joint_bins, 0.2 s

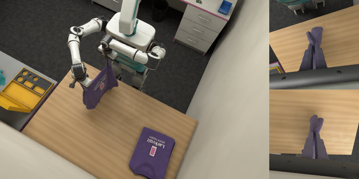R joints 118 7 -103 51 -62 99 -128, 551 -62 1174, 1 3 -100, -14 -99 -3, 7. L joints 131 8 -92 100 -50 89 82, 302 -27 1173, 1 3 -100, 14 99 3, 7. Torso joints 403. Base. Camera 941 413 2456, -39 -13 -91, -47 88 8

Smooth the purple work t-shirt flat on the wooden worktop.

129 131 129 128 129 127 135 14 128 131 130 127 127 135 116 13 128 128 128 128
